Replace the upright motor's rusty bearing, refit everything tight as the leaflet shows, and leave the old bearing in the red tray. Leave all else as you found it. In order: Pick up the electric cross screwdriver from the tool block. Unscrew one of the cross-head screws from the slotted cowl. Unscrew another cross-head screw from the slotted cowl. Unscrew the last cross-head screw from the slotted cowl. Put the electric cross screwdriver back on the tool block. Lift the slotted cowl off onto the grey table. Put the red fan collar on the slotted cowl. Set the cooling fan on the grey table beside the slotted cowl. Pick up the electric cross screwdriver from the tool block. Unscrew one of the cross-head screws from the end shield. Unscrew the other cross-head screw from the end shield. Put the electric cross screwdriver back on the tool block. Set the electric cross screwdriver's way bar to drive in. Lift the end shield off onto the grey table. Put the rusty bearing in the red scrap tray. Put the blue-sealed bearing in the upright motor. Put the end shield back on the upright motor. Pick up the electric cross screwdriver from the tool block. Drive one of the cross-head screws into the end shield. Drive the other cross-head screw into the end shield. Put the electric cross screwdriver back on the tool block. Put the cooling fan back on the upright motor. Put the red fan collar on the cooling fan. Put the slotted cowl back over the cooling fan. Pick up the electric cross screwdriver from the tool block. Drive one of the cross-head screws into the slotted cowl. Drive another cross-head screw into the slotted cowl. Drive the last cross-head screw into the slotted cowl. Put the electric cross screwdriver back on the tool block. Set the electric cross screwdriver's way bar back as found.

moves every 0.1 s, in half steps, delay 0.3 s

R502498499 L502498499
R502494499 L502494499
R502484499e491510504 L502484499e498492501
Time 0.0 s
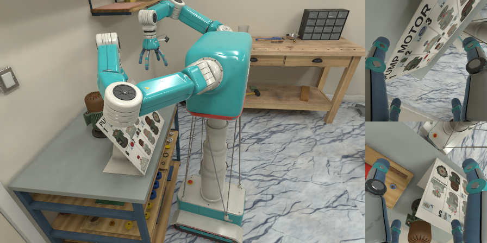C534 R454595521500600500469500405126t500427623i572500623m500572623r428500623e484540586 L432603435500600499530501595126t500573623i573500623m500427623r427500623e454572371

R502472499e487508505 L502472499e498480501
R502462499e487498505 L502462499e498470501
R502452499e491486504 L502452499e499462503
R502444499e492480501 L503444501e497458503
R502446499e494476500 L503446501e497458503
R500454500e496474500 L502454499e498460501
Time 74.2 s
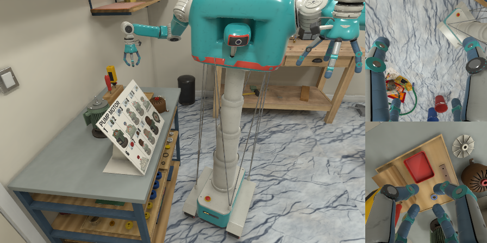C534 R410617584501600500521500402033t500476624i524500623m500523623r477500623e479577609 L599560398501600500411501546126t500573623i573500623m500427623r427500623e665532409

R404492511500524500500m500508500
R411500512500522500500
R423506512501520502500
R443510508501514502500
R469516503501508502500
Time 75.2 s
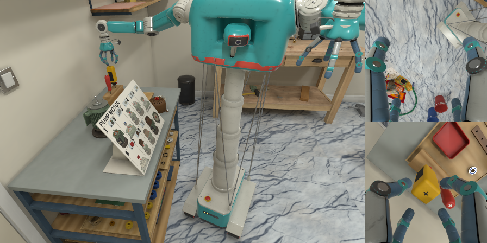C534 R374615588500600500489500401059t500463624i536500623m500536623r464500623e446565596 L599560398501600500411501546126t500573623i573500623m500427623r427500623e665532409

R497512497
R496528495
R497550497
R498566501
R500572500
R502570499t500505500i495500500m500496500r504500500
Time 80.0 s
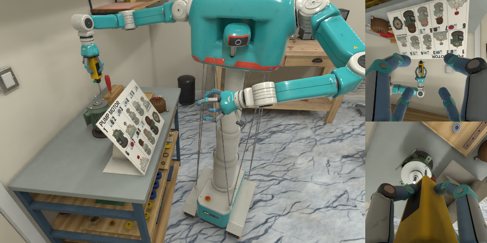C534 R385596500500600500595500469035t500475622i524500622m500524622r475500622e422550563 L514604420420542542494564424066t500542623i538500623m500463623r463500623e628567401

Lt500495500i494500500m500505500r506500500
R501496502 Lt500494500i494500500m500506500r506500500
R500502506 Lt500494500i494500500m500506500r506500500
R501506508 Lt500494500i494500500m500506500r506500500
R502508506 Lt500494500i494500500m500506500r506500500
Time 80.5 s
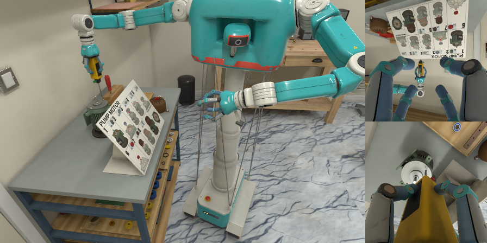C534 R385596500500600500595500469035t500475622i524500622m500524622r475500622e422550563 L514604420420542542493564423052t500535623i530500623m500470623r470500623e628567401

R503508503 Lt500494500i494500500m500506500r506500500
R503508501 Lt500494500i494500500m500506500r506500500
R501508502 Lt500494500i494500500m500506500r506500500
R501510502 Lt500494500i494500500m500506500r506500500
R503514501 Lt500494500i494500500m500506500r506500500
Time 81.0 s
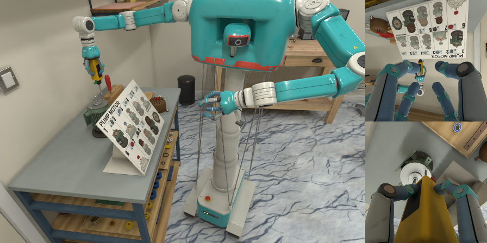C534 R385598501500600500595500469035t500475622i524500622m500524622r475500622e422551564 L514604420420542542493564423035t500526623i522500624m500478623r478500624e628567401

Lt500494500i494500500m500506500r506500500
Lt500494500i494500500m500506500r506500500
Lt500494499i494500499m500506499r506500499
Lt500494499i493500499m500507499r507500499
Lt500495499i494500499m500506499r506500499
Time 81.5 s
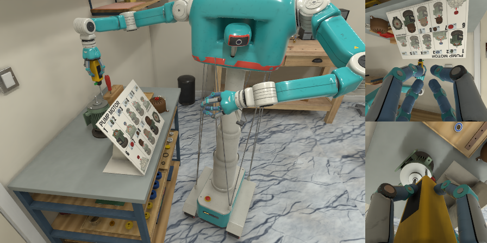C534 R386599501499600499595500469035t500475622i524500622m500524622r475500622e422552564 L515604420420542542493564423018t500517624i514500624m500486624r486500624e628567401

Lt500496500i495500500m500505500r505500500
R499512503 Lt500496501i495500500m500506500r505500500
Lt500496500
R501510502 Lt500494500
R501510504 Lt500496498i493500496m500508496r508500496
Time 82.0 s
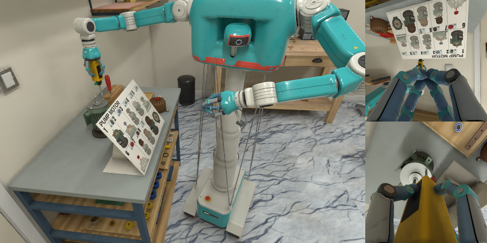C534 R386599501499600499595501469035t500475622i524500622m500524622r475500622e422552564 L515604420420542542493564423004t500510623i508500624m500492624r492500624e628567401

Lt500494497i490500495m500511494r510500495
Lm500510495
Lt500494497m500510495
hold
hold
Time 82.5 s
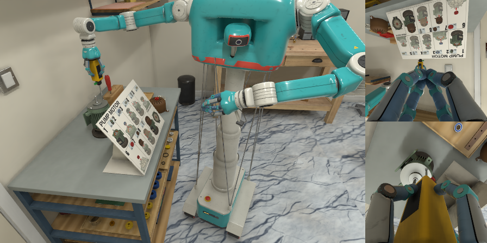C534 R385599501499600499595500469035t500475622i524500622m500524622r475500622e422552564 L515604420420542542493564423001t500508624i507500625m500493625r493500625e628567401

Lm500509495r509500495
Li491500495
hold
Lr508500495
R501512502 Li492500495
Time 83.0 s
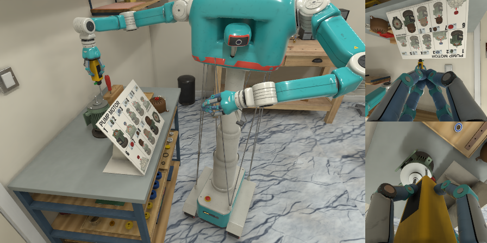C534 R385599501499600499595500469035t500475622i524500622m500524622r475500622e422552564 L515604420420542542493564423001t500507624i506500625m500493625r494500625e628567401

hold
Lt500495497
Lm500508495
hold
Li492500496
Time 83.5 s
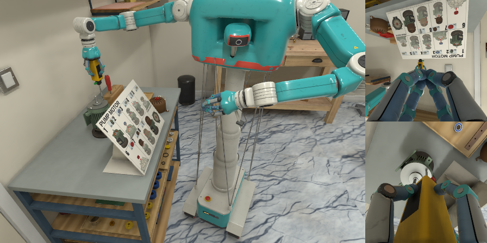C534 R385599501499600499595500469035t500475622i524500622m500524622r475500622e422552564 L515604420420542542493564423001t500507624i507500624m500493625r493500624e628567401

R501512504
Lr507500496
hold
R501512502 Li493500496
hold
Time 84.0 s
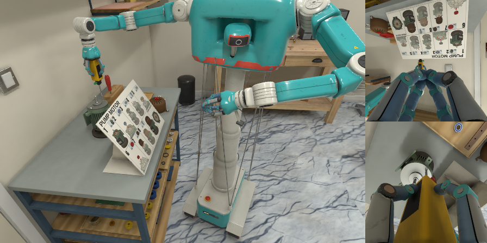C534 R385599501499600499595500469035t500475622i524500622m500524622r475500622e422552564 L515604420420542542493564423001t500507624i507500624m500493624r494500624e628567401

Lm500508496
Lt500496497
R501506502
R501494502 Lm500507496
R502482499t500525486i464501477m500464476r536501477
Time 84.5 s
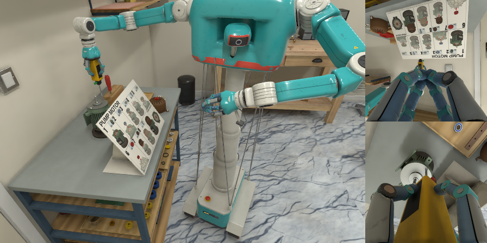C534 R385599501499600499595500469035t500475622i524500622m500524622r475500622e422552564 L515604420420542542493564423001t500507624i507500624m500493624r493500624e628567401

R506470493500500500500
R513466478
R523478453 Lr506500496
R520490435 Li494500496
R502496431
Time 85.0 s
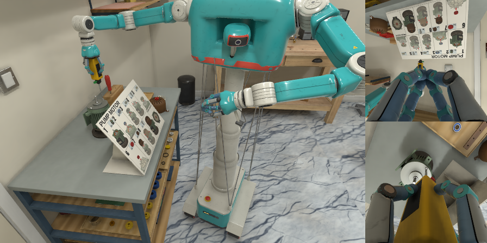C534 R386596500500600500595500469035t500475622i524500622m500524622r475500622e422550563 L514604420420542542493564423002t500508623i507500624m500493624r494500624e628567401

R478496436 Lm500507496
R452496447
R443498462
R460506479
R482508492
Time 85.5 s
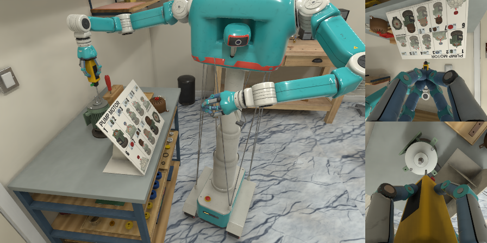C534 R387594484500600500595500469035t500475622i524500622m500524622r475500622e419553548 L514604420420542542494564423001t500508623i507500623m500493624r493500624e628567401

R494502500
R499496503
Lt500496498
Lm500506497
R501496502 Li494500497r506500497
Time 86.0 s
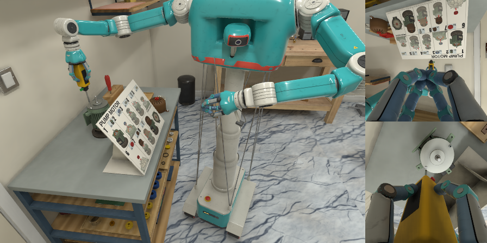C534 R377596478500600500595500469035t500475622i524500622m500524622r475500622e418554537 L514604420420542542493564423001t500508623i507500623m500493624r493500623e628567401

R500498506
R499502509
R500504506
R501508502
R503508501 Lr505500497
R503510501 Li495500497
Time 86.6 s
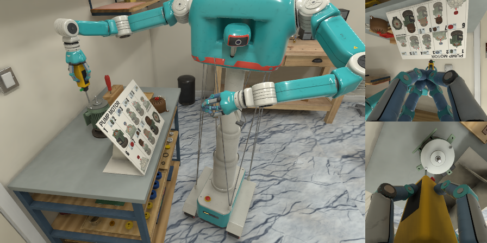C534 R377597479500600500595500469035t500475622i524500622m500524622r475500622e418554538 L514604420420542542493564423001t500508623i507500623m500493624r493500624e628567401

R503510501i464501476r536501476
R501510502i464501476r536501476
Ri464501477r536501477
R501510502i464501477r536501477
Ri464501477r536501476
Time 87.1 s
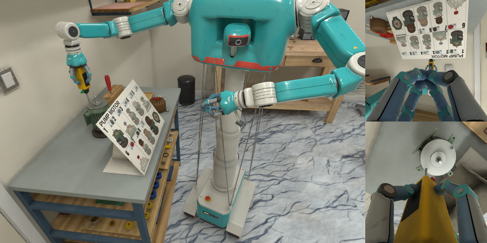C534 R377599479500600500595500469035t500475622i524500622m500524622r475500622e419555538 L515604420420542542493564423001t500508623i507500623m500493624r493500623e628567401

Ri464501477r536501476
Ri464501477r536501476 Lr505500497
Ri464501477r536501476 Lt500497498
Ri464501477r536501476 Lm500505497
Ri464501477r536501476 Li495500497m500505496
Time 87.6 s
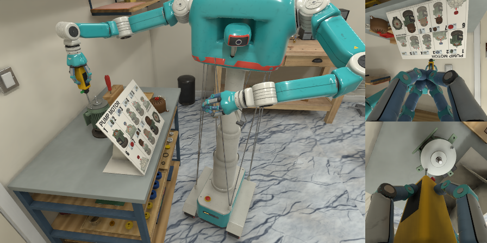C534 R377599479499600500595500469035t500475622i524500622m500524622r475500622e419555538 L515604420420542542493564423001t500508623i507500623m500493624r493500623e628567401

Ri464501477r536501476
Ri464501477r536501476
Ri464501477r536501476
Ri464501477r536501476 Lt500499500i501500500m500499500r499500500
Ri464501477r536501476
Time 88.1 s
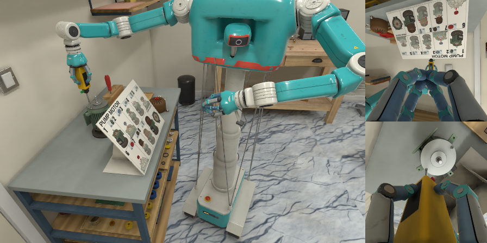C534 R377599479499600500595500469035t500475622i524500622m500524622r475500622e419555538 L515604420420542542493564423002t500508623i507500623m500492623r493500623e628567401

R501512502i464501477r536501476 Lt500498500
Ri464501477r536501476 Li499500500r501500500
Ri464501477r536501476 Lt500497500m500502500
Ri464501477r536501476 Lt500497499
Ri464501477r536501476 Lt500499498i500500498m500501498r500500498
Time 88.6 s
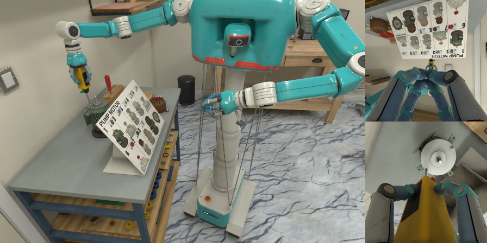C534 R377599479499600500595500469035t500475622i524500622m500524622r475500622e419555538 L515604420420542542493564423004t500508623i509500623m500491623r492500623e628567401

Ri464501477m500464475r536501476 Lt500497497i497500496m500504497r503500496
Ri464501477r536501476 Lm500504497
R501512502i464501477r536501476 Li497500498
Ri464501477r536501476 Lt500497499
Ri464502477r536501476
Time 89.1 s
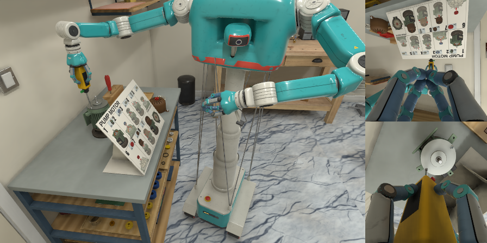C534 R377599479499600499595501469035t500475622i524500622m500524622r475500622e419555538 L515604420420542542493564423003t500508623i508500622m500492622r492500622e628567401

Ri464502477r536501476
Ri464502477r536501476
Ri464502477r536501476 Lm500504499r503500499
Ri464502477r536502476
Ri464502477r536502476
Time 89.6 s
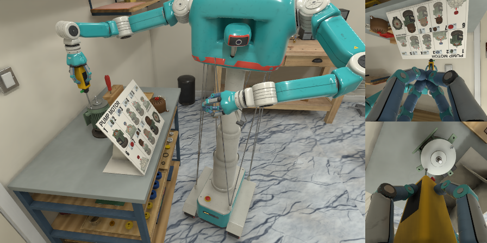C534 R377599479499600500595501469035t500475622i524500622m500524622r475500622e419555538 L515604420420542542493564423001t500507623i508500622m500492622r492500621e628567401

Ri464502477r536502476 Lt500497498m500504498
Ri464502477r536502476
Ri464502477r536502476
Ri464502477r536502476
Ri464502477r536502476
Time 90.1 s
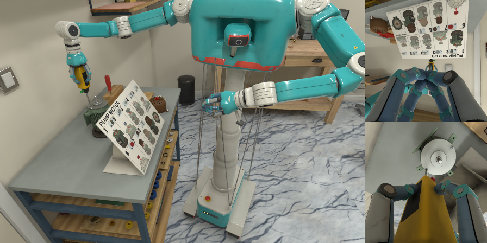C534 R377599479499600500595501469035t500475622i524500622m500524622r475500622e419555538 L515604420420542542493564423001t500507623i508500622m500493623r492500622e628567401

Ri464502477r536502476
Ri464502477r536502476 Lt500496499
Ri464502477r536502476
Ri464502477r536502476 Lm500504498
Ri464502477r536502476
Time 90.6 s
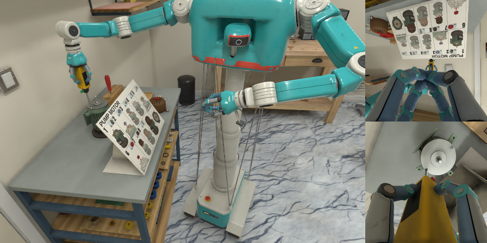C534 R377599479499600500595501469035t500475622i524500622m500524622r475500622e419555538 L515604420420542542493564423000t500507622i508500622m500493622r492500622e628567401

Ri464502477r536502476
Ri464502477r536502476
Ri464502477r536502476
Ri464502477r536502476
Ri464502477r536502476
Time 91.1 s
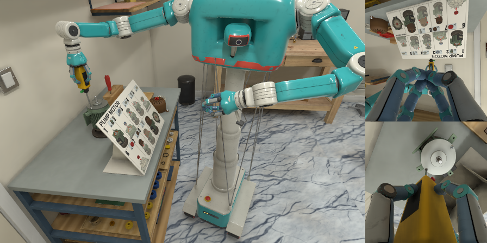C534 R377599479499600500595501469035t500475622i524500622m500524622r475500622e419555538 L515604420420542542493564423000t500506623i509500622m500493622r491500622e628567401

Ri464502477r536502476
Ri464502477r536502476
Ri464502477r536502476
Ri464502477r536502476
Ri464502477r536502476
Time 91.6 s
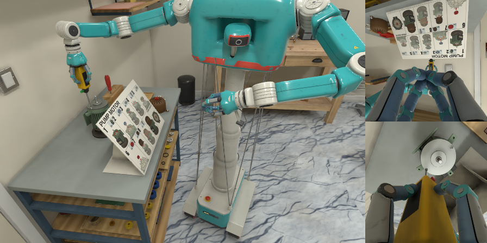C534 R377599479499600500595501469035t500475622i524500622m500524622r475500622e419555538 L515604420420542542493564423000t500506623i509500622m500493622r491500622e628567401

Ri464502477r536502476
Ri464502477r536502476
Ri464502477r536502476
Ri464502477r536502476
Ri464502477r536502476
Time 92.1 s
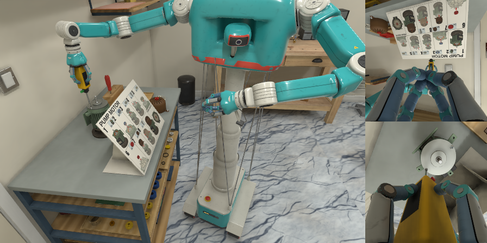C534 R377599479499600500595501469035t500475622i524500622m500524622r475500622e419555538 L515604420420542542493564423000t500506623i509500622m500493622r491500622e628567401

Ri464502477r536502476
Ri464502477r536502476
Ri464502477r536502476
Ri464502477r536502476
Ri464502477r536502476
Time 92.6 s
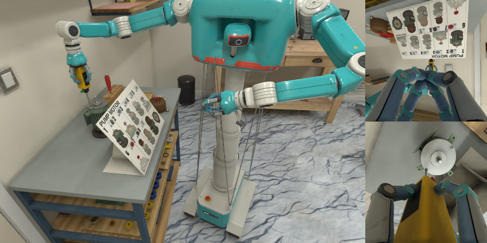C534 R377599479499600500595501469035t500475622i524500622m500524622r475500622e419555538 L515604420420542542493564423000t500506623i509500622m500493622r491500622e628567401

Ri464502477r536502476
Ri464502477r536502476
Ri464502477r536502476
Ri464502477r536502476
Ri464502477r536502476
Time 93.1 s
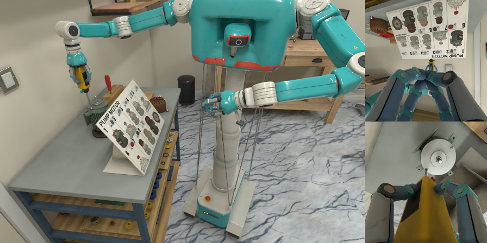C534 R377599479499600500595501469035t500475622i524500622m500524622r475500622e419555538 L515604420420542542493564423000t500506623i509500622m500493622r491500622e628567401

Ri464502477r536502476
Ri465502477r536502476
Ri465502477r536502476
Ri464502477r536502476
R501510504i465502477r536502476
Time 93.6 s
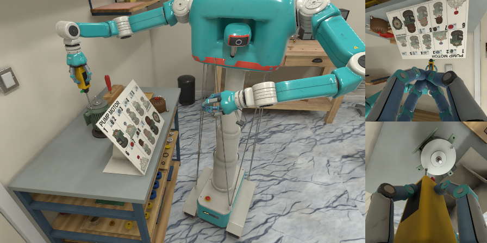C534 R377599479499600500595501469035t500475622i524500622m500524622r475500622e419555538 L515604420420542542493564423000t500506623i509500622m500493622r491500622e628567401

R501498504i465502477r536502476
R501482502i465502477r536502476
R506460500497498497500i465502477r536502476
R516438496492498496500i465502477r536502476
R531424493485494493500i465502477r536502476
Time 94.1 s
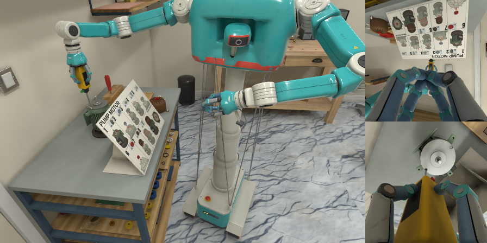C534 R377598479500600500595500469035t500475622i524500622m500524622r475500622e418555538 L515604420420542542493564423000t500506623i509500622m500493622r491500622e628567401

R546416487479488489500i465502477r536502476e496472525
R561416479475482486500i465502477r536502476e495462526
R574426470477474485500i465502478r536502476e496464518
R587442465482464487500i465502478r536502476e497476503
R597460462489458489500i465502478r536502476e498486488
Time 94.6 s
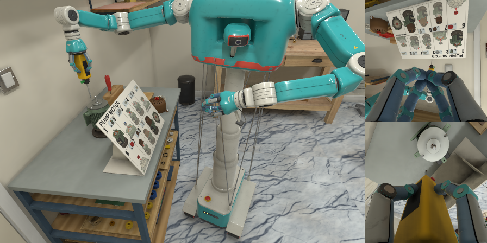C534 R383583476506599490596492474035t500475622i524500622m500524622r475500622e418550542 L514604420420542542493564423000t500506623i509500622m500493622r491500622e628567401

R599480461495456493500i464502477r536502476e498494477
R602496460499452498500i464502477r536502476e499498468
R604510463502452506500i464502477r536502476e499502464
R603520466504452509500i464502477r536502476e501510452
R601526467505452513500i464502477r536502476e503506445
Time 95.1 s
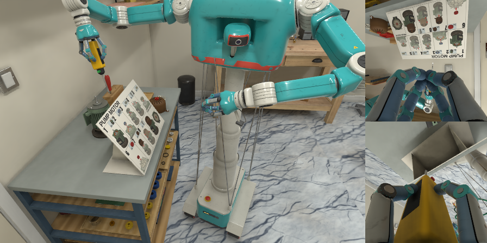C534 R407571466521596481598480508035t500475622i524500622m500524622r475500622e417544541 L514604420420542542493564423000t500506623i509500622m500493622r491500622e628567401

R601528467506452515500i464502477r536502476e505504440 L499496503
R601530467504452516500i464502477r536502476e510508434 L488496509
R601530467501452515500i464502477r536502476e513504431 L474496516
R599528467499454515500i464502477r536502475e518506427 L449494530
R598528470499456513500i464502477r536502475e523514425 L428494542
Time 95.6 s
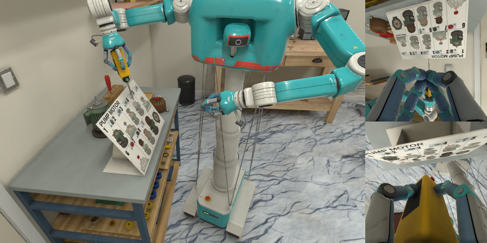C534 R434578456517598495585488551035t500475622i524500622m500524622r475500622e417545528 L514604420420542542493564423000t500506623i509500622m500493622r491500622e628567401

R588524473498458511500t500525487i464502477r536502476e525510431 L413490548
R575520478498464511500i464502477r536502476e521496443 L409490549
R550512485496476508500i464502477r536502476e517492460 L415492547
R529506493498486505500i464502477r536502476e511498477 L424492543
R515500499i464502477r536502476 L444492534
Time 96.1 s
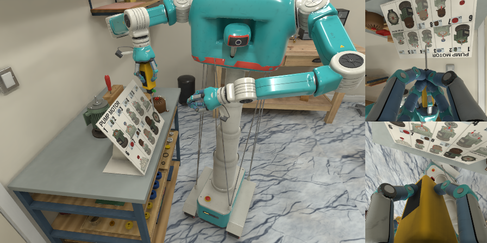C534 R460587447504600501557497582035t500475622i524500622m500524622r475500622e423548508 L499603428420542542493564424000t500506623i509500622m500493622r491500622e612565400

R505496502t500525486i464502477r536502476 L467496521
Ri464502477r536502476 L488498509
Ri464502477r536502476
Ri464502477r536502476
Ri464502477r536502476
